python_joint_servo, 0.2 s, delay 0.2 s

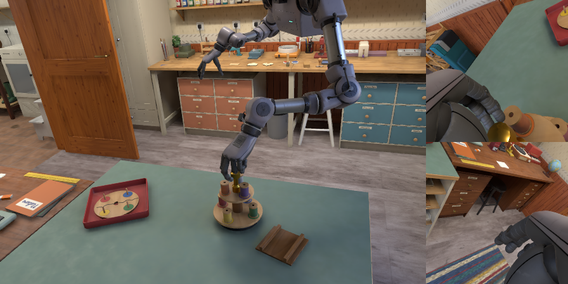R joints -33 53 139 18 -62 43, 350 -360 276, 0 0 -100, 100 0 0, 96, tips 15 -12 123, 26 105 124, 5 106 125, -16 106 122, -40 102 103. L joints -3 33 99 15 -62 32, 467 488 182, -1 -1 -100, -92 -40 1, 38, tips 15 -20 125, 23 -73 125, 5 -73 125, -11 -40 66, -27 -38 60. Torso joints 631. Base. Camera 691 1377 763, -16 -88 -45, -97 22 -9
right.servo_j([-0.581, 0.925, 2.418, 0.310, -1.080, 0.745])
right.gripper.move(0.096)
right.move_thumb(0.015, -0.012, 0.123)
right.move_index(0.026, 0.105, 0.124)
right.move_middle(0.005, 0.106, 0.125)
right.move_ring(-0.016, 0.106, 0.122)
right.move_little(-0.040, 0.102, 0.103)
left.servo_j([-0.058, 0.579, 1.720, 0.264, -1.082, 0.559])
left.gripper.move(0.038)
left.move_thumb(0.015, -0.020, 0.125)
left.move_index(0.023, -0.073, 0.125)
left.move_middle(0.005, -0.073, 0.125)
left.move_ring(-0.011, -0.040, 0.066)
left.move_little(-0.027, -0.038, 0.060)
torso.move(0.631)
base.move(0.000, 0.000, 0.000)

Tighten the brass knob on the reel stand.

right.servo_j([-0.579, 0.923, 2.417, 0.312, -1.081, 0.743])
left.servo_j([0.144, 0.316, 1.542, -0.298, -1.478, 1.241])
left.move_thumb(0.015, -0.021, 0.124)
left.move_index(0.023, -0.073, 0.126)
left.move_little(-0.027, -0.038, 0.059)
